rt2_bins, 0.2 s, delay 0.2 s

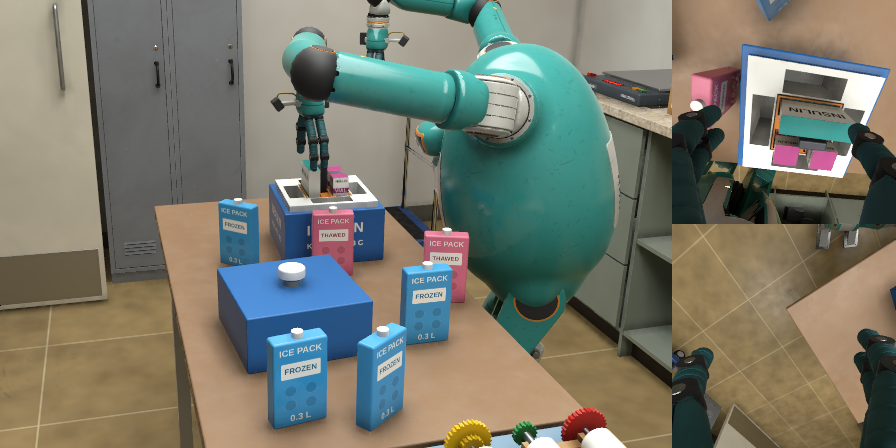R 371 -400 1096, 0 0 -100, 0 100 0, 126, tips 0 -75 146, 12 74 147, -12 74 147. L 414 96 1029, -1 -1 -100, 55 -84 0, 116, tips 0 69 146, 12 -64 147, -12 -64 147. Base. Camera -54 1754 1504, 22 -91 -34, -97 -24 1

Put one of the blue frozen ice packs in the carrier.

0 128 128 128 128 128 128 0 128 128 128 128 128 128 128 128 128 119 164 125 128 128 151 17 128 127 128 128 128 128 128 128 128 128 128 128
